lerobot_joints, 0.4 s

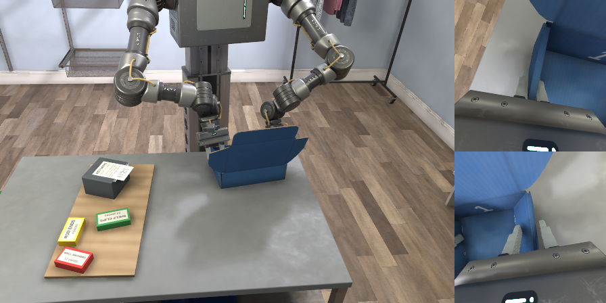R joints 53 24 -92 108 -64 -66 157, 457 -120 68, 51 5 -86, 1 -100 -6, 37. L joints 59 20 -108 98 -48 -59 149, 471 118 22, 48 -2 -88, -5 -100 0, 9. Torso joints 799. Base. Camera 1484 -459 876, -77 28 -57, 32 95 4
{"right_j1.pos": 52.8, "right_j2.pos": 24.5, "right_j3.pos": -92.4, "right_j4.pos": 107.7, "right_j5.pos": -64.2, "right_j6.pos": -66.1, "right_j7.pos": 156.8, "right_grip.pos": 33, "left_j1.pos": 59.0, "left_j2.pos": 20.2, "left_j3.pos": -108.2, "left_j4.pos": 97.9, "left_j5.pos": -47.6, "left_j6.pos": -59.1, "left_j7.pos": 149.4, "left_grip.pos": 9, "t1.pos": 799.0, "forward.pos": 0.0, "left.pos": 0.0, "turn_left.pos": 0.0}

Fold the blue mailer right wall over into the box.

{"right_j1.pos": 51.5, "right_j2.pos": 23.4, "right_j3.pos": -91.3, "right_j4.pos": 105.7, "right_j5.pos": -65.9, "right_j6.pos": -67.0, "right_j7.pos": 157.5, "right_grip.pos": 0, "left_j1.pos": 58.8, "left_j2.pos": 20.1, "left_j3.pos": -109.7, "left_j4.pos": 97.2, "left_j5.pos": -44.2, "left_j6.pos": -59.9, "left_j7.pos": 147.6, "left_grip.pos": 7, "t1.pos": 798.2, "forward.pos": 0.0, "left.pos": 0.0, "turn_left.pos": 0.0}
